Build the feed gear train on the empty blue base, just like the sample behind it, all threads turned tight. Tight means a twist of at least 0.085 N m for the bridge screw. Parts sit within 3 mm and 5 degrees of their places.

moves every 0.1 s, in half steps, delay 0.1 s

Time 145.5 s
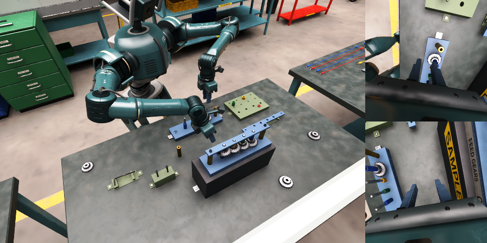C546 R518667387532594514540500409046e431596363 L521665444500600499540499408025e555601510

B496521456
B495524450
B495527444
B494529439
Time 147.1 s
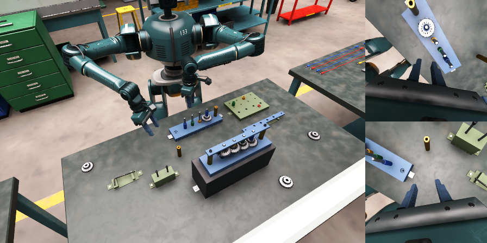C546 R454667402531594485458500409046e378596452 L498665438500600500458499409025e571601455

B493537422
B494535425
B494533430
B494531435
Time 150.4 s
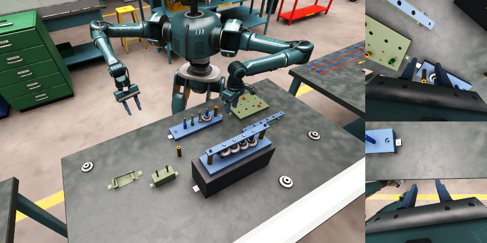C546 R430667432521594473421500439046e386596511 L554668426499600500430499429046e625611458

L605512475501492498500
L605512475500492500500
L603512474500494500500
L603514474500494500500
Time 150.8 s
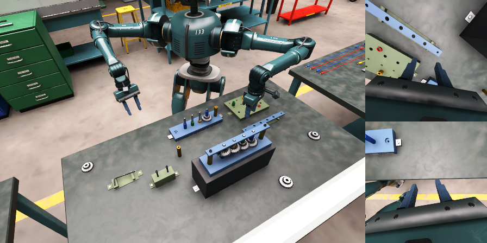C546 R430667432521594473421500439046e386596511 L574670421499600500433499425046e631614470

L603514474501494498500
L603512474501494498500
L605512475501494498500e507510532
L603512474500494500500e505512523
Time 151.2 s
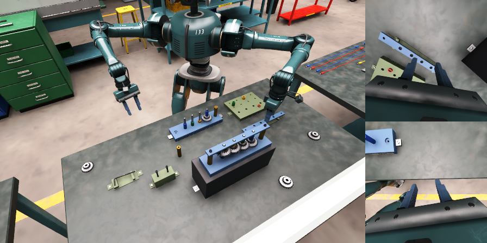C546 R430667432521594473421500439046e386596511 L599673415500600500437500422046e635615482

L605514473500492500500
L603514474500492500500
L605514475499492497500
L603518472499494497500
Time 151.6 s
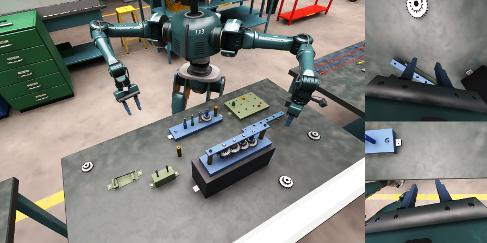C546 R430667432521594473421500439046e386596511 L621676410499600500441500419046e636616483

L601524474501494498500
L594528476500494500500
L583530478
L555528484498498499500
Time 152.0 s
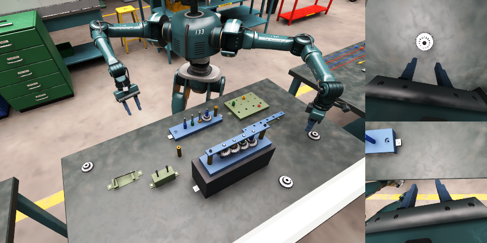C546 R430667432521594473421500439046e386596511 L642681405499600500445500416046e634615478

L528526490
L511520497
L504512499
L500506500
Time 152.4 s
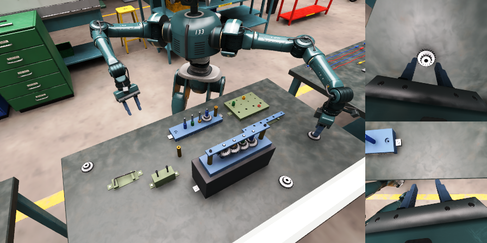C546 R430667432521594473421500439046e386596511 L648686403500600499446499416046e634615475

hold
hold
hold
hold
L498506499
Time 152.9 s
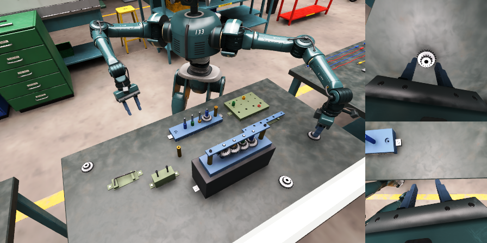C546 R430667432521594473421500439046e386596511 L648687403500600499446499416046e633615475

L496514499
L496522499
L498524499
L500518500
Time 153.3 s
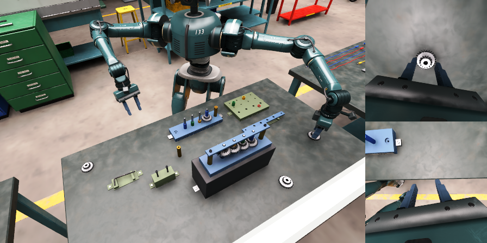C546 R430667432521594473421500439046e386596511 L647691403500600499446499416046e633615474

L500510500
hold
hold
L500500500502500501460
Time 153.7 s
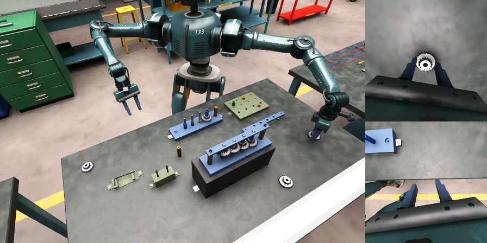C546 R430667432521594473421500439046e386596511 L647692403500600499446499416046e633615474

L500500500502500501460
L500500500500500500460
L500500500498500499464
hold
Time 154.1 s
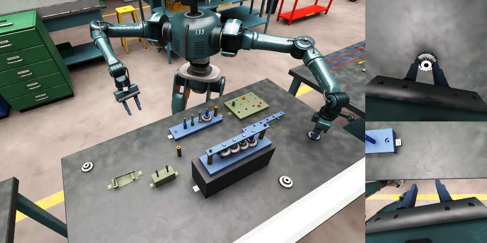C546 R430667432521594473421500439046e386596511 L647692403500600500446500416033e633615473

hold
L476490503500494500500
L449480509500488500500
L424470513500486500500e509506532
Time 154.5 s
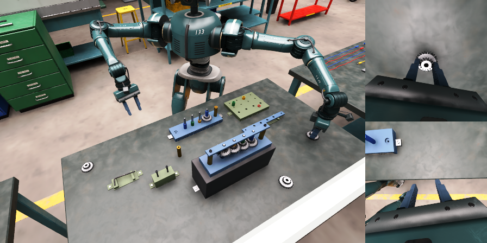C546 R430667432521594473421500439046e386596511 L642690404500600500449500414033e634615476

L410464517500484500500e507510530
L404466517500480500500
L402470519500478500500
L401474521500476500500
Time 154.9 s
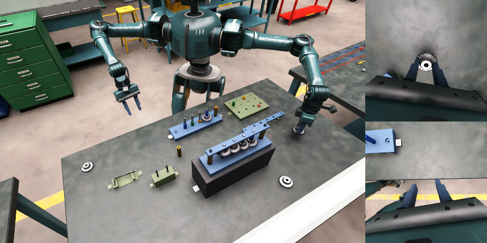C546 R430667432521594473421500439046e386596511 L623683408500600500461500408033e635616481

L399474520500474500500
L397476519500474500500
L397478519500476500500
L398476517499476502500
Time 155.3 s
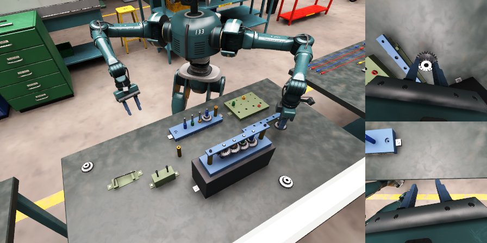C546 R430667432521594473421500439046e386596511 L601678412501600500478500402033e635615478

L395476519499476502500
L397476519500476500500
L397476519500478500500
L397476519500478500500
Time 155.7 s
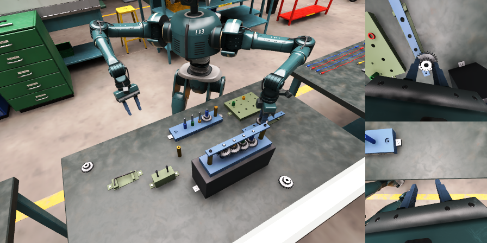C546 R430667432521594473421500439046e386596511 L579673416500600500495500400033e631613470

L397478519500476500500
Re500502500 L398476517499476502500e461480433
L398476517499476502500
L398474517498476499500
